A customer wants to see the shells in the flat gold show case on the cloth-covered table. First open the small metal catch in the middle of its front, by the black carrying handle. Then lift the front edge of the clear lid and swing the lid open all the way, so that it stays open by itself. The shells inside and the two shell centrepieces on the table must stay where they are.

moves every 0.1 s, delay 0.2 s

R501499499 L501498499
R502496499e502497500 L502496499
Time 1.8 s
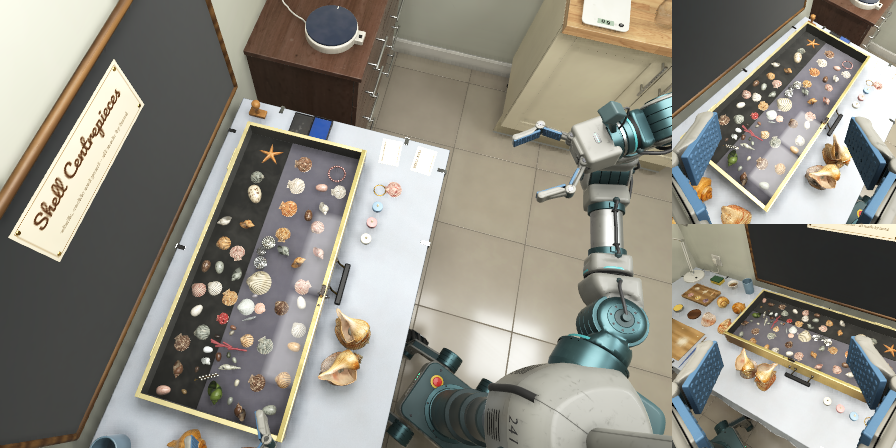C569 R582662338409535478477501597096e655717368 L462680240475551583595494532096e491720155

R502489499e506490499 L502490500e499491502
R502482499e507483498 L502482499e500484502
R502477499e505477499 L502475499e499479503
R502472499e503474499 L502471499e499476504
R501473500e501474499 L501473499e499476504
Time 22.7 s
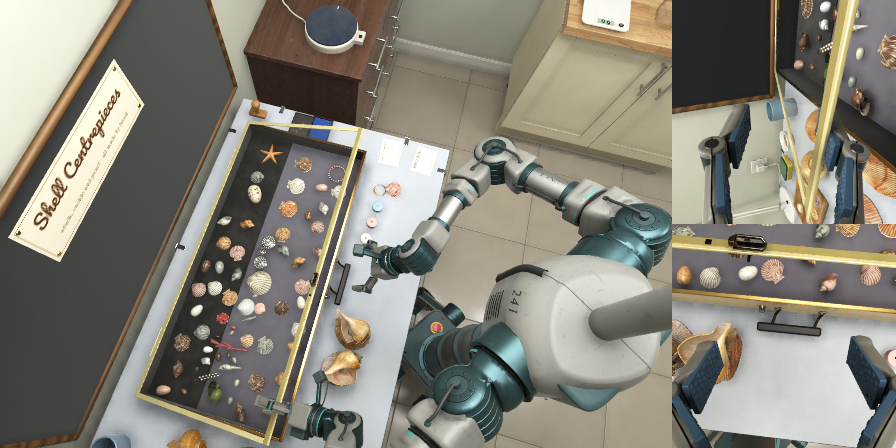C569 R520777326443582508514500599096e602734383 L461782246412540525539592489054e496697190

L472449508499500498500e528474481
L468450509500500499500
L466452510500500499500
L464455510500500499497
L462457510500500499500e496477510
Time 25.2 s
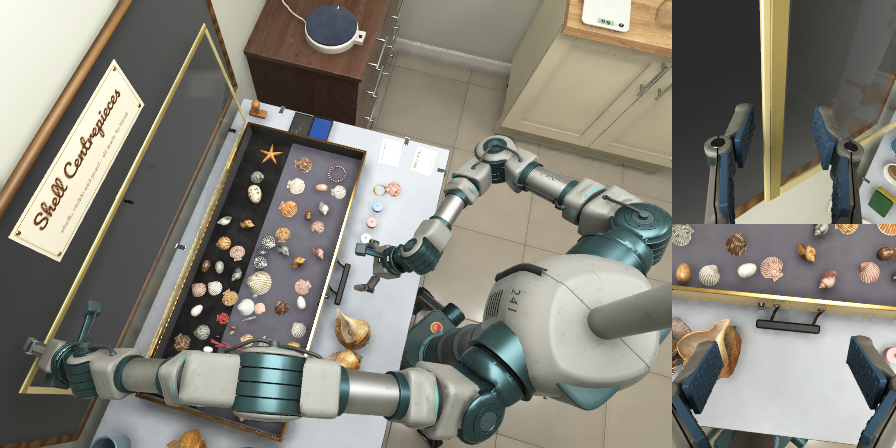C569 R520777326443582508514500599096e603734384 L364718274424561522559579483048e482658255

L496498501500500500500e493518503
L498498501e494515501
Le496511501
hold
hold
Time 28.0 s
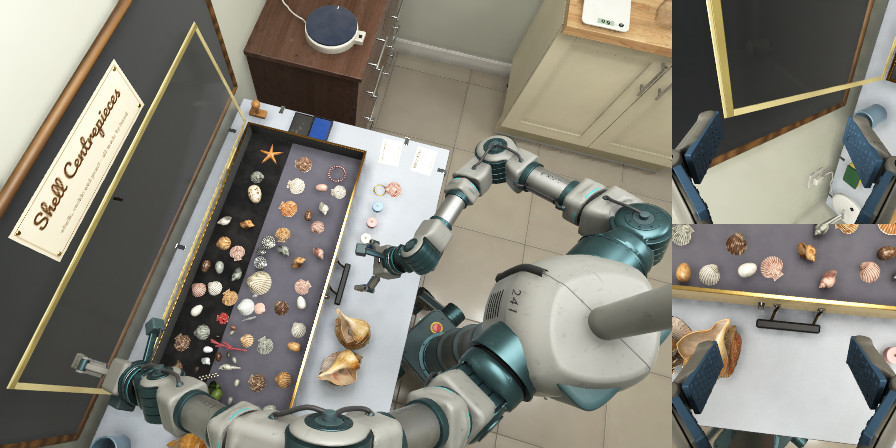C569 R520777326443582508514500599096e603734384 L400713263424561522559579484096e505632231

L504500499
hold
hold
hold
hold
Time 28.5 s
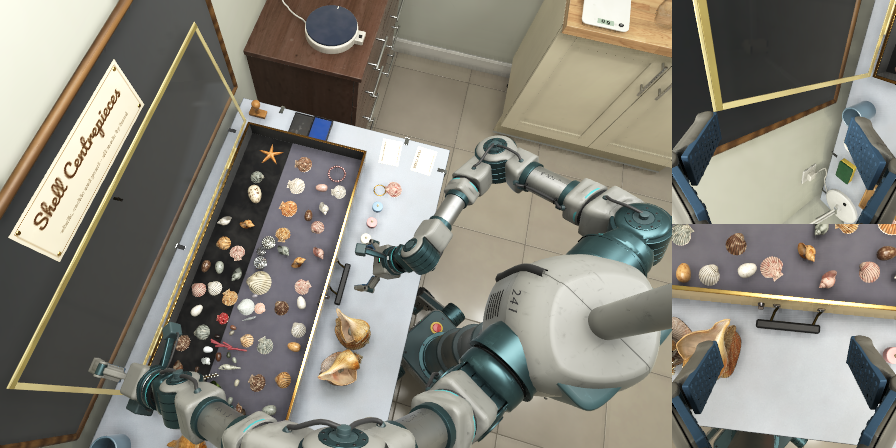C569 R520777326444582508514500599096e603734384 L404713262424562522559579484096e506631230

hold
L501498500
hold
hold
hold
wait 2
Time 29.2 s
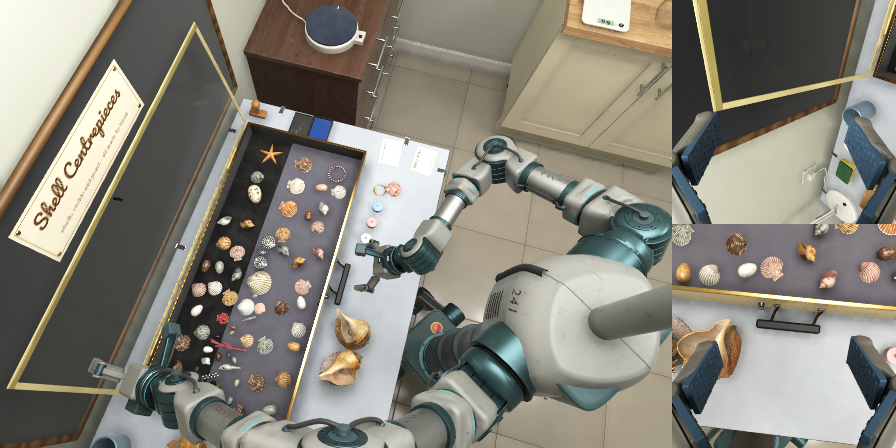C569 R520777326443582508514500599096e603734384 L404713262424562522559579484096e506631230

hold
hold
hold
hold
hold
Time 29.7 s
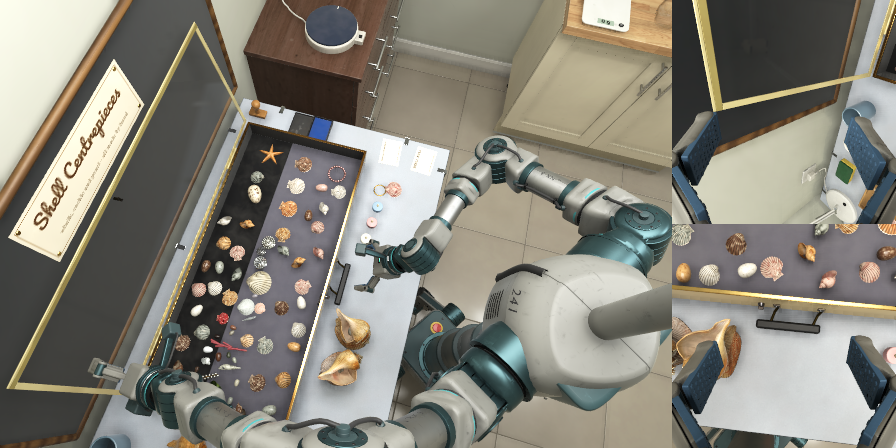C569 R520777326443582508514500599096e603734384 L404713262424562522560579484096e506631230

done
